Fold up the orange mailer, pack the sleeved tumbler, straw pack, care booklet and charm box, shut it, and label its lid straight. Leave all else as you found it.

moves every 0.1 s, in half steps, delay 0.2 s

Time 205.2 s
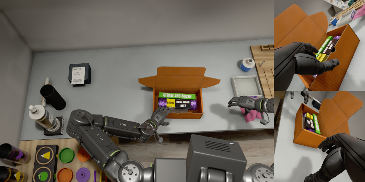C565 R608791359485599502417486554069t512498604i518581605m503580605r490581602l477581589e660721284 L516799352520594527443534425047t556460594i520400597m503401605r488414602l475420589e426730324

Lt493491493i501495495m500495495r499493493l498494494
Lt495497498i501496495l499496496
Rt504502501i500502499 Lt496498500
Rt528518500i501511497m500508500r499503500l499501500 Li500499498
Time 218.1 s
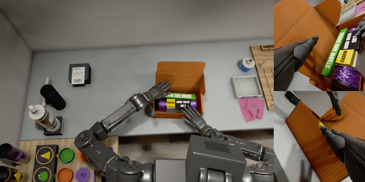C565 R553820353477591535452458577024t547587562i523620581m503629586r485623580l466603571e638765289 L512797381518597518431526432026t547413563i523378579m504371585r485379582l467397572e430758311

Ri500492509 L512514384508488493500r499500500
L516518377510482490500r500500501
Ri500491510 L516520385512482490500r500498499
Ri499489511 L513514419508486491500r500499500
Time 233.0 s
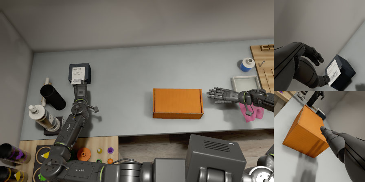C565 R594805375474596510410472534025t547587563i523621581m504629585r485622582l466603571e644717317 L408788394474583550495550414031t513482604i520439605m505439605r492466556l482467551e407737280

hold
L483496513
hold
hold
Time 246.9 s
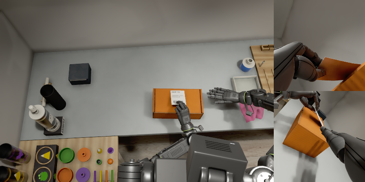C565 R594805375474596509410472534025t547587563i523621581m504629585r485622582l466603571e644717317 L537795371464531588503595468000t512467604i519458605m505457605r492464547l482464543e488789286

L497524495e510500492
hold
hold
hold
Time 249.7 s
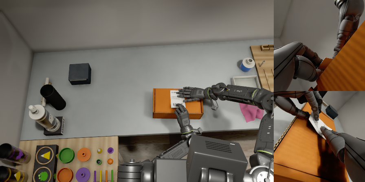C565 R557812381487599502406487530027t547587563i523622580m504632581r485624579l466603571e620721335 L537801370464533587504594466000t512467604i519458605m505457605r492464547l482464543e490789284

Rr500495505 Lt500501500i500499500m500499500
Rm498493508 Lt500502500i500498500m500498500
R498508498r500495506 Lt500503500i500497500m500497500
Rm498492508 Lt500507500i500492500m500492500r500501501l500501501
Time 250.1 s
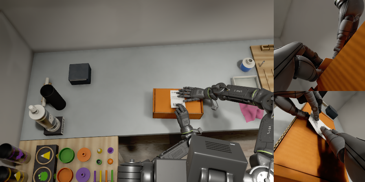C565 R557812381486599502406486530026t547587563i523620581m504632582r485623580l466603571e620721335 L537801370464533587504594466000t512468604i519457605m505456606r492464547l482464543e490789284

Ri499498502 Lt500509500i500491500m500492500r500500503l500502504
Rr500495506 Lt501510500r500501503l500501503
Ri500500501 L498502500500500502500t501511501r500503504l501501504
Lt501511501r500502503l501501503
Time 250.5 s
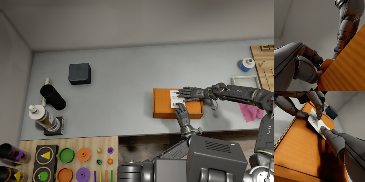C565 R557812381486599502406486530026t547587563i522620581m504631583r485623581l466603571e620721335 L537801370464533587504594466008t512470604i519450605m505449605r492465548l482466544e490789284

Ri500499501r500494506 L500502500t501512501r500501503l501501503
Ri500500501m499492508 L499500504t501512501
Rm499492509 L499498506t501512501r500500502
Rm499490511 L500496510t501512501l500500501e497498514
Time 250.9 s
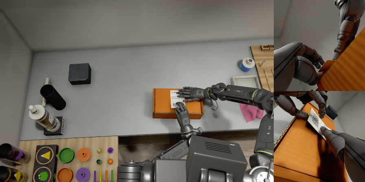C565 R557812381486599502406486530026t547587563i522620581m503631583r485623581l466603571e620721335 L537800370464534587504594465014t512473603i519447605m505447606r492467553l482467548e490789284

Ri500499501 L500496508e497498514
Ri500498502m499491510 Lt502509501r500499501
Rm499490510r501494506 Lt503506501
Ri500499500
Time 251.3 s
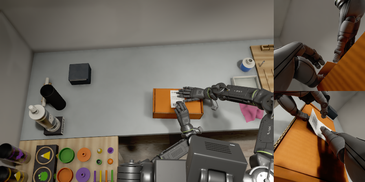C565 R557812381486599502406486530026t547587563i522621582m503630584r485622581l466603571e620721335 L537799371464534587503594465020t511480604i519447605m505447606r492467555l482467550e490789285

Ri501501499m499490511 Lt503503501
Rm499490511 Lt503501501
R501510496495500493500m499489511 Lt503500501
Ri500499500m499491510 L498500498t502499501
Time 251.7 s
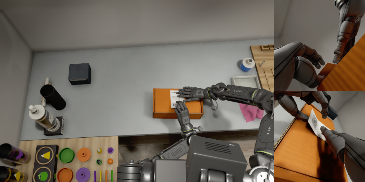C565 R557812381486599502406486530025t547587563i522620582m504630584r485621582l466603571e620721335 L537799371464533587503594465023t512482604i519447605m505447606r492466555l482467550e490789286

Ri499500500r500494506 L498496491t502499501
Ri499500500 L496492479t501498500
Rm499489511 L495488464t499496499
Rr500494507 L496486452t498495499
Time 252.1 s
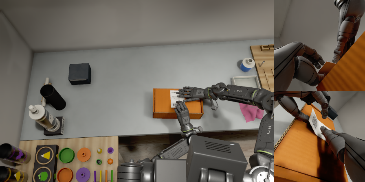C565 R557812381486599502406486530026t547587563i523621581m504630584r485622582l466603571e620721335 L537799371464533587503594466022t514481606i519447605m505447606r492466555l482467550e490789286

Rm499489510 L495484440e492508443
Rm499490509 L495484436e497508430
Rm499489510r501495506 L494488450
Rm499488511r501494506
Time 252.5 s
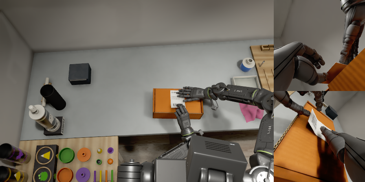C565 R557812381486599502406486530026t547587563i522621581m504630584r485622582l466603571e620721335 L536798366464533587503594466017t513477605i519447605m505447606r492466555l482467550e488790281

Rr501493507
Rm499488511r501492508
Rm499488511r501495505
Rm499487511 L500500498
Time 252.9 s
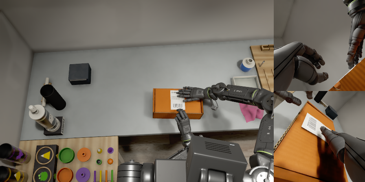C565 R557812381486599502406486530025t547587563i522621581m504629584r485621582l466603571e620721335 L536796359464533587503594466016t513475605i519447605m505447606r492466555l482467550e488791273

Rr500496504
Rr500495505
Rm499487512r500495505
L502500498
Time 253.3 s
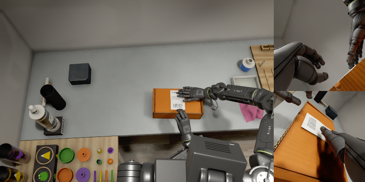C565 R556812381486599502406486530025t547587563i522621581m504629584r485621582l466603571e620721335 L536796359464533587503594466016t513475605i519447605m505447606r492466555l482467550e488791273

Rm499487513
hold
Rm499486514 L500500500
Rm499487513
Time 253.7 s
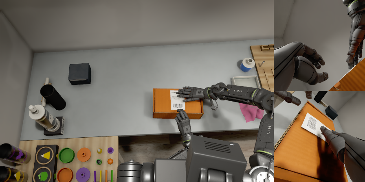C565 R556812381486599502406486530025t547587563i522621581m504629584r485621582l466603571e620721335 L536796358464533587503594466016t513475605i519447605m505447606r492466555l482467550e488791273

hold
Rr500496504
R503506497 L480490496t500505500i501494501m500494500e488500481
R503496497 L447474491502502500500t500511500i501488501m500488500e468500448
R504486493 L412460483503502503500t500515500i500484500m500484500e444500427
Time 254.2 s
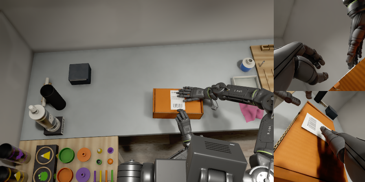C565 R557812381486599502406486530025t547587563i522621581m504630585r485621582l466603571e620721335 L537796358464533587503594466017t513476605i519447605m505446606r492466555l482467550e488791273

R501482484m498486513 L390448481507502504500t500517500i500483500m500483500
R502482474r501497503 L382446489t500513500
R500486463m500488510r500502499 L382448507502500502500i500493500
R499492459r500504496 L384452528498498502500
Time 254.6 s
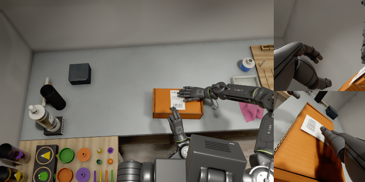C565 R557810381487599501406487530024t547587563i522621581m503626589r485618585l466603571e620718335 L526791357465532588502594466048t513490605i520430606m505430606r492466555l482467550e481791265

R499500457m502494505 L386456545493496503500
R498508461m503496503r500502497 L386460555491494502500e441492510
R498516469m503498502r500502497 L387462560490494500500e445492519
R499520477m504499501 L405468551492496500500
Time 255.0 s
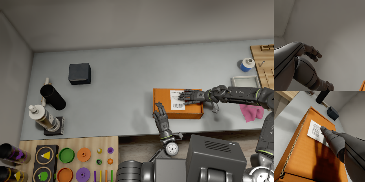C565 R557808375488599501406489531020t547587563i522621581m501620595r485620585l466603571e622715334 L506783361464533587501594465062t513498605i520424606m505424606r492466555l482467550e469789260

R499522484m504498501 L438478534
R498524489m505497503
R498524491m505497503
R497522493m506498503 L496498499
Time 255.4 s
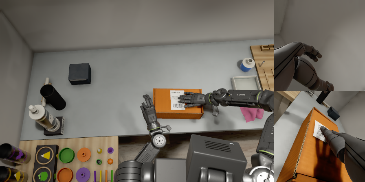C565 R557810372488599501406488531023t547587563i522621581m499625589r486620585l466603571e624716333 L493779368463536585501592461062t513498605i520423606m505424606r492466555l482467550e461788262

Rm507496504
Ri501500499m508495505
Rm508494506r500501498
Ri500499501m509494507
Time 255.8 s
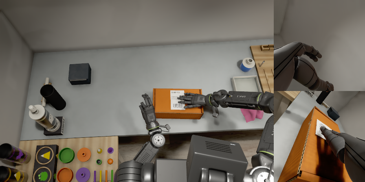C565 R557812372486599502406486531026t547587563i522621580m499630583r485622582l466603571e625719333 L492778368462536585501592461062t513498605i520423606m505424606r492466555l482467550e460788263

Rm509494507
Ri500499502m509494507
Ri500498502m508493508r499500498
Ri500498502m507492509r499500498
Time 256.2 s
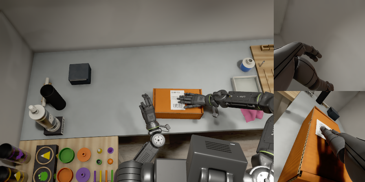C565 R557812372486599502406486531027t547587563i522622580m504631582r485622581l466603571e625720333 L492779368462536585501592461062t513498605i520423606m505424606r492466555l482467550e461788263

Rm505491510r500499499 L496500499
Ri501498502m504491509r500500498 L494500501
Rm503490510r500500498
Ri500499502r500501496 L496500499
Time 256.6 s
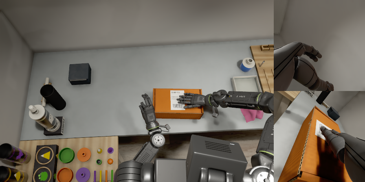C565 R557812372486599502406486531026t547587563i522620581m507631583r485623581l466603571e625720333 L492779368462537585501592461062t513498605i520423606m505424606r492466555l482467550e461788263

Rm502490510
Rr500502495
Ri500500501m501489511r500499500
R499506496r500501501
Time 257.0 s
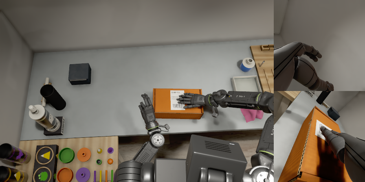C565 R557812372486599502406486531026t547587563i522620582m506631583r485623578l466603571e625720333 L491779368462537585501592461062t513498605i520423606m505424606r492466555l482467550e460788263

R499498496m501488512r500500502
R499490494i501499501m501488512r500498503
R499484487i501500500m500488512r500497504
R499480477
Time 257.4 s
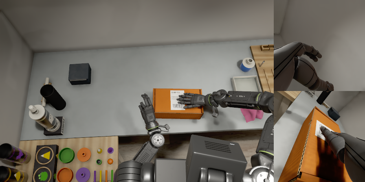C565 R557812372487599501406487531025t547587563i522620583m505630584r485625578l466603571e625719333 L491779368462537585501592461062t513498605i520423606m505424606r492466555l482467550e460788263

R499484465i500503497
R499490457
R499498457i500502497m500495504
R498506461i500501499m500499502
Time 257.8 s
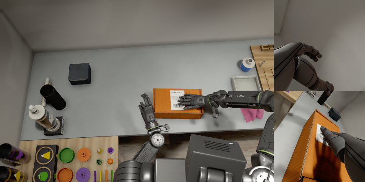C565 R556809369488599501406488531022t547587563i523620582m504622592r485622581l466603571e625715333 L491779368462537585501592461062t513498605i520423606m505424606r492466555l482467550e460788263

R498512471i500499500m501500500
R499518477m501500500
R499520485m501499500
R498524489m502499500
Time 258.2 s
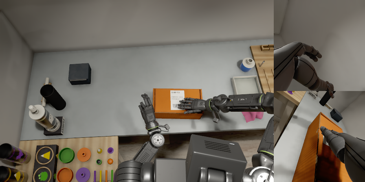C565 R557810364488599501406489531023t547587563i523621581m503624591r485622582l466603571e627715332 L491779368462537585501592461062t513498605i520423606m505424606r492466555l482467550e460788263

R497524493m504498501
R497522495i500500501m505497502
Rm505496503
Rm506495504
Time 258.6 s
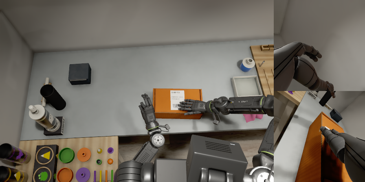C565 R557812363487599502406487531025t547587563i523620581m500629586r485622581l466603571e628718331 L492779368462536585501592461062t513498605i520423606m505424606r492466555l482467550e460788263

Rm506494504
Rm507492507r501499501
Rm507493505
Ri499500500m507492507
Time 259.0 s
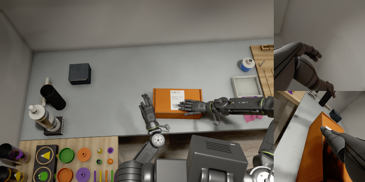C565 R557813363486599502406486531026t547587563i523620581m502631583r485623580l466603571e629720330 L492779368462537585501592461062t513498605i520423606m505424606r492466555l482467550e460788263

Ri499500500m506490508r500497503
Rm506493508
R497506495r500497504
R497498495r500497503
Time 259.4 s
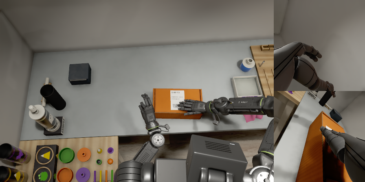C565 R557813363486599502406486531026t547587563i523621581m503630582r485623580l466603571e629719330 L492779368462537585501592461062t513498605i520423606m505424606r492466555l482467550e460788263

R499484496m505492509r500497504
R505466495r501497504
R518450494m503493508r501497503
R538440494500502498500m502496505r500499500
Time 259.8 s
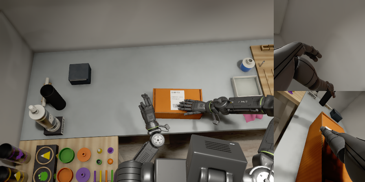C565 R557812363487599501406487531025t547587563i522621581m506628585r485622582l466603571e628718331 L491779368462537585501592461062t513498605i520423606m505424606r492466555l482467550e460788263

R559438492502506500500m497503498r500502498
R579444492503512503500m495505495
R590448493503514505500m495505495
R596452492505516505500
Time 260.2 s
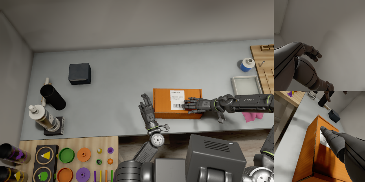C565 R563803362488599502406488532023t547587563i522621581m507625590r485621582l466603571e631710328 L491779368462537585501592461062t513498605i520423606m505424606r492466555l482467550e460788263

R598454490505518507500
R600456491505518505500
R600456491505518507500
R600456493505518505500
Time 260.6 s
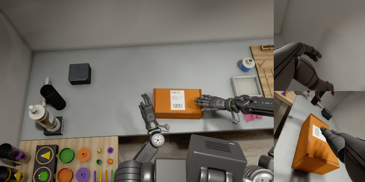C565 R577796361485599506410484540025t547587563i522621581m503629586r486622582l466603571e643705317 L491779368462537585501592461062t513498605i520423606m505424606r492466555l482467550e460788263

R593458493505518505500
R569470494
hold
hold
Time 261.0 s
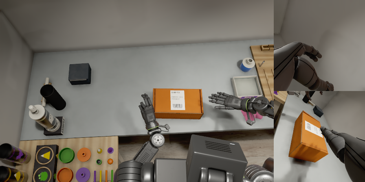C565 R593789361482598510415480548025t547587563i522621581m503629586r486622582l466603571e654706301 L492779368462536585501592461062t513498605i520423606m505424606r492466555l482467550e460788263

hold
hold
R498498498
hold
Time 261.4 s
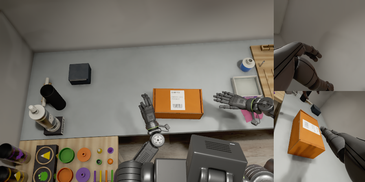C565 R596788361482598510416479550025t547587563i522621581m503629586r486622582l466603571e656707295 L492779368462537585501592461062t513498605i520423606m505424606r492466555l482467550e460788263

hold
hold
hold
hold
hold
